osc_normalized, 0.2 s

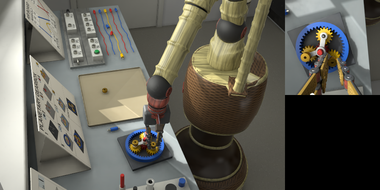R 304 511 76, 0 0 -100, -97 -26 0, 22. Base. Camera 266 1357 1085, 8 -73 -67, -99 -14 4

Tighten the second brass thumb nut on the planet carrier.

[0.003, 0.000, -0.004, 0.008, 0.004, -0.364, 0.45, 0.000, 0.000, 0.000]
